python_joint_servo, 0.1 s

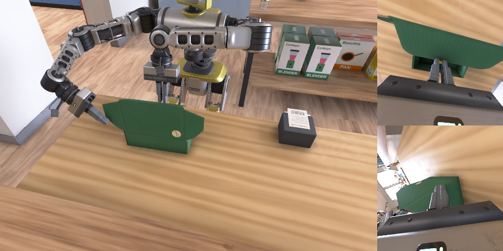R joints 84 43 -87 64 -45 73 -168, 555 -170 138, 0 76 -65, 0 -65 -76, 0. L joints 110 16 -96 93 -80 88 -97, 449 13 203, 17 2 -99, 12 -99 0, 7. Torso joints 357. Base. Camera 1069 308 711, -69 -22 -68, -31 95 0
right.servo_j([1.468, 0.757, -1.514, 1.120, -0.788, 1.266, -2.934])
right.gripper.move(0.000)
left.servo_j([1.917, 0.277, -1.671, 1.617, -1.404, 1.529, -1.695])
left.gripper.move(0.007)
torso.move(0.357)
base.move(0.000, 0.000, 0.000)

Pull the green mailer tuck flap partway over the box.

right.servo_j([1.467, 0.756, -1.514, 1.116, -0.788, 1.267, -2.935])
left.servo_j([1.924, 0.282, -1.669, 1.746, -1.358, 1.512, -1.577])
left.gripper.move(0.045)
